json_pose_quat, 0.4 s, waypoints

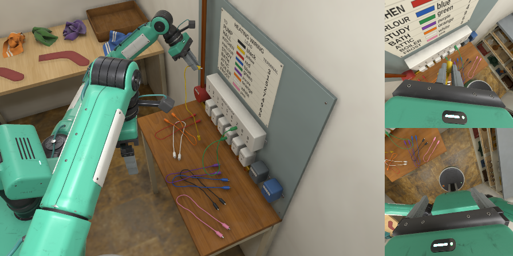R 347 6 1533, 0 0 -100, 0 -100 0, 110. L 586 541 1343, 55 -29 -79, -46 -89 0, 14. Base. Camera 417 -467 2110, 10 66 -74, 99 -16 -1
{"right": {"position": [0.347, 0.006, 1.533], "rotation": [0.001, 1.000, 0.000, -0.001], "gripper": 0.110}, "left": {"position": [0.586, 0.541, 1.343], "rotation": [0.078, 0.918, -0.226, 0.318], "gripper": 0.014}, "base": [0.000, 0.000, 0.000]}

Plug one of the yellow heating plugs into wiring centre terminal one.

{"right": {"position": [0.348, 0.005, 1.533], "rotation": [0.000, 1.000, 0.000, -0.001]}, "left": {"position": [0.590, 0.522, 1.349], "rotation": [0.033, 0.940, -0.095, 0.325], "gripper": 0.000}}
